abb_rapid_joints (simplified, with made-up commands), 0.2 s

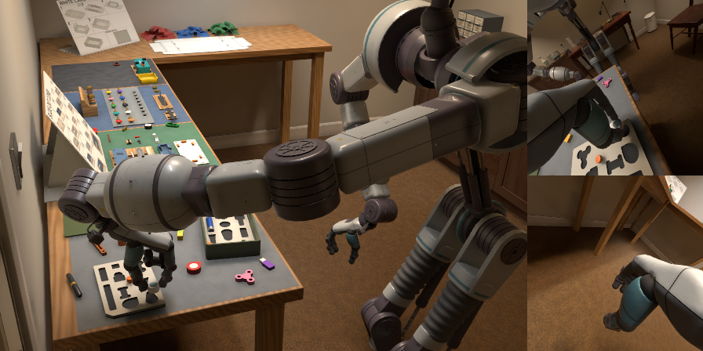R joints 11 63 -86 110 -23 -82 160, 74 -415 515, 0 -1 -100, 50 -86 1, 60, tips 21 18 153, 30 98 155, 6 98 154. L joints 102 18 -100 54 116 -102 -136, 761 104 903, 1 1 -100, 99 14 1, 9, tips 21 -38 153, 23 -79 155, 9 -56 79. Torso joints 501. Base. Camera 806 1131 1676, -24 -86 -45, -97 26 2
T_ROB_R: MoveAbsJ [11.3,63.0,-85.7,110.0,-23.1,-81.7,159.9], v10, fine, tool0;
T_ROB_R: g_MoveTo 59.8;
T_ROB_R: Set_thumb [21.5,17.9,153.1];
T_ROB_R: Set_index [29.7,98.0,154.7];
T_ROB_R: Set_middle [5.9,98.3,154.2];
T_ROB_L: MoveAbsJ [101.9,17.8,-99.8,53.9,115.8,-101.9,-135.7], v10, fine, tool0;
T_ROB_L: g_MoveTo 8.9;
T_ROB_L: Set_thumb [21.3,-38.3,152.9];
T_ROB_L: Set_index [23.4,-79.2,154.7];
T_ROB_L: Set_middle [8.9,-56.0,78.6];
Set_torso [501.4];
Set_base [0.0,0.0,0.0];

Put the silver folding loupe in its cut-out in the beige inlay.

T_ROB_R: g_MoveTo 60.0;
T_ROB_R: Set_thumb [22.1,17.6,153.1];
T_ROB_R: Set_index [29.7,98.1,154.7];
T_ROB_R: Set_middle [5.9,98.4,154.3];
T_ROB_L: MoveAbsJ [100.6,16.9,-99.5,50.9,115.5,-101.5,-136.1], v80, fine, tool0;
T_ROB_L: g_MoveTo 0.0;
T_ROB_L: Set_thumb [22.1,-47.1,150.5];
T_ROB_L: Set_index [25.2,-69.9,152.9];
T_ROB_L: Set_middle [8.9,-56.2,78.6];
Set_base [0.0,-0.1,0.0];
